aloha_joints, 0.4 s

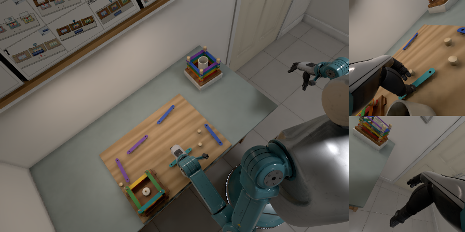R joints 13 17 -8 136 11 -104 18, 414 -227 169, 0 0 -100, 100 0 0, 96, tips 15 -12 123, 21 106 124, 4 106 125. L joints -31 17 35 128 28 -61 6, 282 455 54, 4 1 -100, -93 -36 -4, 25, tips 15 -27 125, 21 -67 125, 4 -67 125. Torso joints 340. Base. Camera -4 452 1070, 45 -4 -89, -31 -94 -12
[-0.535, 0.289, 0.604, 2.229, 0.495, -1.072, 0.112, 0.26, 0.015, -0.027, 0.125, 0.021, -0.067, 0.125, 0.004, -0.067, 0.125, 0.225, 0.293, -0.142, 2.376, 0.184, -1.807, 0.315, 1.00, 0.015, -0.012, 0.123, 0.021, 0.106, 0.124, 0.004, 0.106, 0.125, 0.340, 0.000, 0.000, 0.000]

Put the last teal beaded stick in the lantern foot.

[-0.534, 0.283, 0.597, 2.211, 0.492, -1.051, 0.103, 0.26, 0.015, -0.027, 0.125, 0.021, -0.067, 0.126, 0.004, -0.067, 0.125, 0.225, 0.292, -0.141, 2.376, 0.184, -1.806, 0.315, 1.00, 0.015, -0.012, 0.123, 0.021, 0.106, 0.124, 0.004, 0.106, 0.125, 0.340, 0.000, 0.000, 0.000]
